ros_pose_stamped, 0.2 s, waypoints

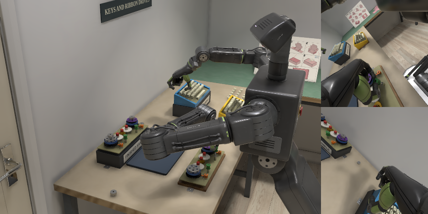R 520 -368 999, 1 0 -100, 98 18 1, 32, tips 15 14 109, 15 79 109, 6 44 74, -10 40 66, -21 39 59. L 231 -52 902, -3 1 -100, 2 100 1, 6, tips 16 -29 107, 19 -56 109, 6 -44 64, -10 -43 57, -22 -42 52. Base. Camera -98 1248 1687, 37 -83 -41, -91 -41 0
right_pose: {position: {x: 0.5200, y: -0.3678, z: 0.9986}, orientation: {x: 0.640, y: 0.768, z: 0.001, w: 0.003}}
right_gripper: {position: 0.0323}
right_thumb: {thumb_x: 0.0151, thumb_y: 0.0142, thumb_z: 0.1085}
right_index: {index_x: 0.0155, index_y: 0.0794, index_z: 0.1093}
right_middle: {middle_x: 0.0060, middle_y: 0.0437, middle_z: 0.0742}
right_ring: {ring_x: -0.0095, ring_y: 0.0404, ring_z: 0.0659}
right_little: {little_x: -0.0209, little_y: 0.0394, little_z: 0.0594}
left_pose: {position: {x: 0.2305, y: -0.0517, z: 0.9022}, orientation: {x: -0.010, y: -1.000, z: -0.007, w: 0.014}}
left_gripper: {position: 0.0061}
left_thumb: {thumb_x: 0.0164, thumb_y: -0.0292, thumb_z: 0.1068}
left_index: {index_x: 0.0185, index_y: -0.0561, index_z: 0.1089}
left_middle: {middle_x: 0.0062, middle_y: -0.0444, middle_z: 0.0643}
left_ring: {ring_x: -0.0099, ring_y: -0.0425, ring_z: 0.0575}
left_little: {little_x: -0.0220, little_y: -0.0417, little_z: 0.0523}
base: {forward: 0.0000, left: 0.0000, turn_left: 0.000}

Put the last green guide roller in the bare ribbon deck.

right_pose: {position: {x: 0.5201, y: -0.3679, z: 0.9985}, orientation: {x: 0.640, y: 0.768, z: 0.001, w: 0.003}}
right_gripper: {position: 0.0328}
right_thumb: {thumb_x: 0.0150, thumb_y: 0.0140, thumb_z: 0.1085}
right_index: {index_x: 0.0154, index_y: 0.0795, index_z: 0.1094}
right_middle: {middle_x: 0.0060, middle_y: 0.0438, middle_z: 0.0736}
right_ring: {ring_x: -0.0095, ring_y: 0.0404, ring_z: 0.0652}
right_little: {little_x: -0.0207, little_y: 0.0395, little_z: 0.0592}
left_pose: {position: {x: 0.2305, y: -0.0517, z: 0.9002}, orientation: {x: -0.010, y: -1.000, z: -0.007, w: 0.014}}
left_gripper: {position: 0.0000}
left_thumb: {thumb_x: 0.0158, thumb_y: -0.0312, thumb_z: 0.1050}
left_index: {index_x: 0.0197, index_y: -0.0500, index_z: 0.1054}
left_middle: {middle_x: 0.0062, middle_y: -0.0445, middle_z: 0.0643}
left_ring: {ring_x: -0.0100, ring_y: -0.0428, ring_z: 0.0574}
left_little: {little_x: -0.0217, little_y: -0.0417, little_z: 0.0522}
base: {forward: 0.0000, left: -0.0001, turn_left: 0.000}
